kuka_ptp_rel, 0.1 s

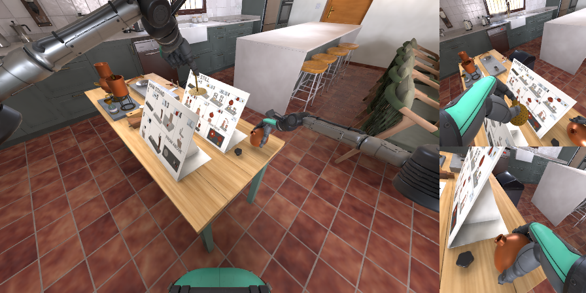R joints 78 39 -86 62 89 -33 23, 680 -189 812, -2 38 -92, 100 6 1, 95, tips 13 -11 123, 22 102 125, 4 97 126, -12 97 122, -28 97 106. L joints 101 34 -73 88 58 -78 89, 653 83 1126, 23 -41 -88, -88 -47 -2, 4, tips 17 -33 124, 16 -59 126, 7 -45 63, -10 -43 56, -22 -42 51. Torso joints 239. Base. Head 0 38. Camera 143 0 1292, 70 0 -71, 0 -100 0

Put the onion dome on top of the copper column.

R: PTP_REL {A1 -2.50, A2 0.31, A3 3.36, A4 -0.93, A5 5.03, A6 0.24, A7 -4.13}
R: GRIP(79.9)
R: SET_index({index_x -1.1, index_y -0.1, index_z 0.0})
L: GRIP(0.0)
